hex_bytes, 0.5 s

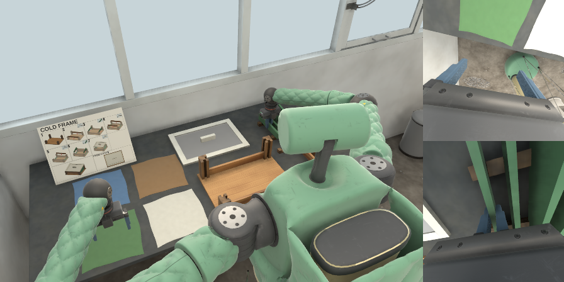R 309 1190 1584, 0 100 0, 92 0 39, 11. L -384 1003 722, 1 100 0, 92 0 39, 110. Base. Camera 1235, -2 63 77, 100 3 0

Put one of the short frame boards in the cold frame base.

7F57F9394800800800FFF800800800800800800000800800800
